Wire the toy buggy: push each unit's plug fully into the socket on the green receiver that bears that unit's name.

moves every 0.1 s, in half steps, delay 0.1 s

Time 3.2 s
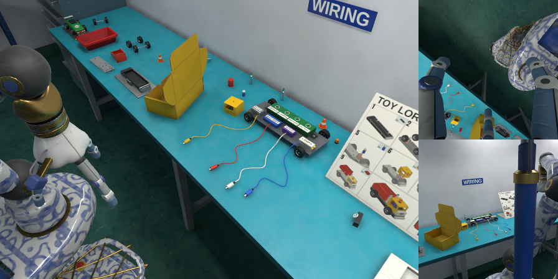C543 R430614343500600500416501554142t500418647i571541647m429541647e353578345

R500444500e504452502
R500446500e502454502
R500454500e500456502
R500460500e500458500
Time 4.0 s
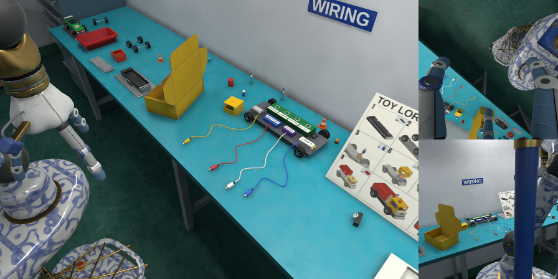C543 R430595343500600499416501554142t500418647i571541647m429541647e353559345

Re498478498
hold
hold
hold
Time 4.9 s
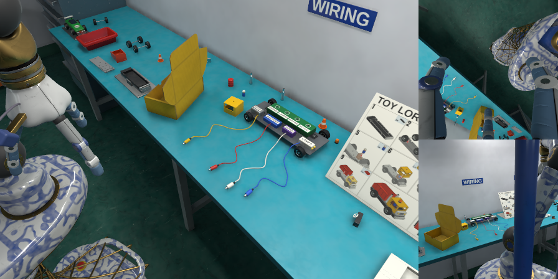C543 R431592343500600499416501555142t500418647i571541647m429541647e354554345

B523463470
B528455463
B532449458
B535445455
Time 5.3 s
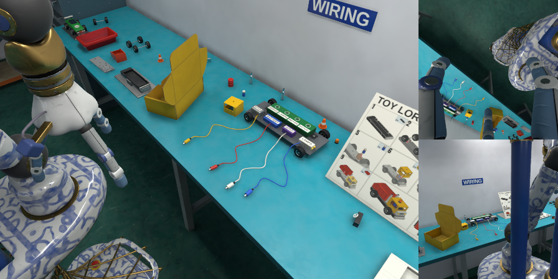C543 R445592336500600499421501561142t500418647i571541647m429541647e368554344

B536443454
B535443453
B533446455
B530450459
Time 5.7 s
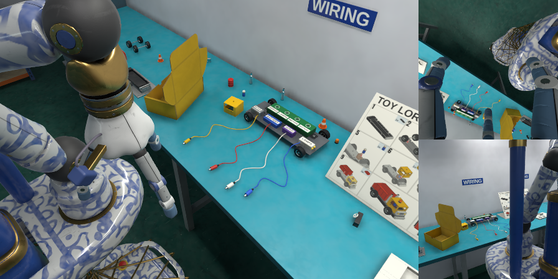C543 R471592322500600499431501572142t500418647i571541647m429541647e398554341

B527458465
B522466472
B516476481
B508487490
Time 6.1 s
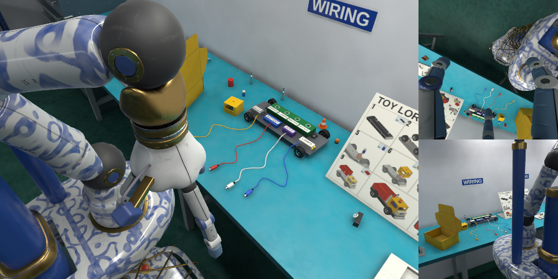C543 R485593311500600500438500578142t500418647i571541647m429541647e411554337

hold
hold
hold
hold
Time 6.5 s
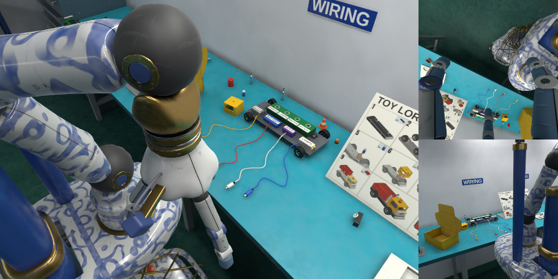C543 R487592309500600499439501579142t500418647i571541647m429541647e415554336

R516488518496506500500t500503500i498499500m502499500
R530476539490512501500t500508500i493496500m507496500
R546470560486518499500t500512500i490494500m510494500
R554470571484522500500t500510500i491495500m509495500
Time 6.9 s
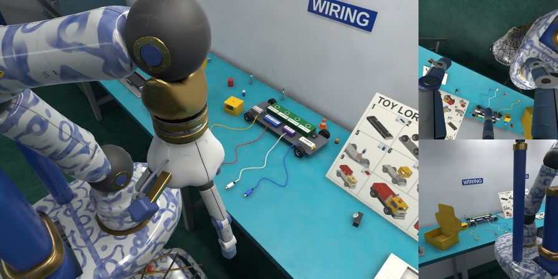C543 R490590312500600496442503582140t500422647i568539647m433539647e417552339

R557472583482522500500t500508500i491495500m509495500
R560476594482522498500t500506500i491495500m509495500
R561484600483522496500t500505500i491495500m509495500
R557492601486522497500t500505500i491495500m509495500
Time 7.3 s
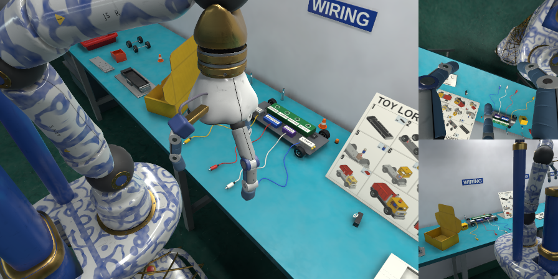C543 R502584328499599483456514589113t500435647i555532647m445532647e426548350

R553500601486522497500t500507500i491495500m509495500
R551506603485520495500t500508500i491494500m509495500
R545514606487518495500t500508500i490494500m510494500
R541522606490518497500t500508500i490494500m510494500
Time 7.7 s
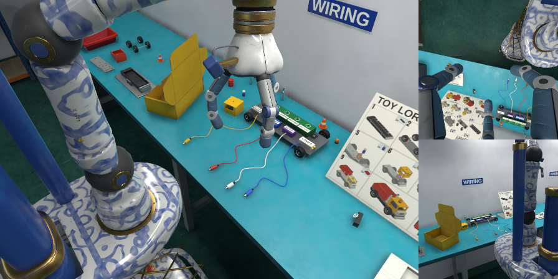C543 R514584349497596472471526592091t500443647i544526647m456526647e437546362

R537528605490518497500t500508500i489494500m510494500
R533534605489518495500t500508500i489494500m511494500
R529540604491516495500t500511499i489494499m511494499
R523546602492516497500t500512499i488493499m511493499
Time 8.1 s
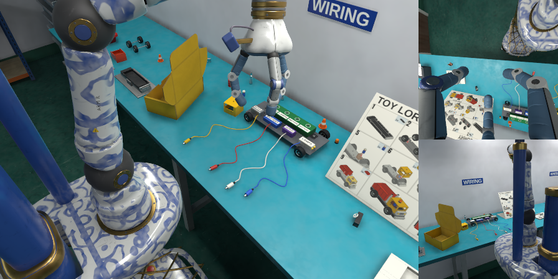C543 R522589371496593464484534592065t500453647i532518647m468519647e447547374

R518552601492516497500t500512500i495497500m505497500
R514556599492516497500t500512500i496498500m504497500
R508560598494516499500t500512500i497498500m504498500
R502564594494516499500t500503499i493496498m506496498
